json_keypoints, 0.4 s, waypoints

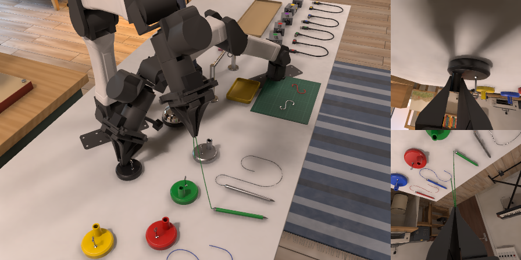R 417 -216 236, 56 7 -82, -8 100 3, 2. L 216 -324 32, 22 -67 -71, 95 31 1, 16. Camera 905 -460 714, -67 34 -66, 47 88 -3
{"right": {"points": [349.6, -224.9, 335.2, 418.0, -227.1, 236.0, 416.2, -205.0, 236.7]}, "left": {"points": [189.5, -243.8, 117.4, 233.4, -318.1, 32.0, 199.1, -329.3, 31.7]}}

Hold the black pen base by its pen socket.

{"right": {"points": [349.4, -227.5, 335.7, 417.8, -229.5, 236.5, 416.0, -207.6, 237.2]}, "left": {"points": [191.0, -241.5, 130.5, 229.9, -316.4, 44.2, 205.1, -324.5, 44.0]}}
